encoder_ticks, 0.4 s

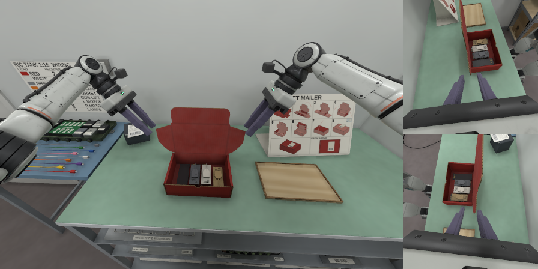R joints 91 31 -75 60 105 -91 -54, 595 -152 225, 1 43 -90, 100 -8 -3, 39. L joints 81 31 -51 45 93 -101 -74, 611 228 204, -1 -55 -83, -100 -1 2, 40. Torso joints 351. Base. Head 2 38. Camera 157 4 533, 79 3 -61, 4 -100 0
3086,2398,1200,2729,3238,1011,1439,39,2965,2397,1470,2558,3104,896,1206,40,351,0,0,2048,2075,2478

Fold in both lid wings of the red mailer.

3112,2317,1194,2576,3227,961,1324,39,2963,2387,1475,2533,3110,898,1185,40,351,0,0,2048,2075,2478
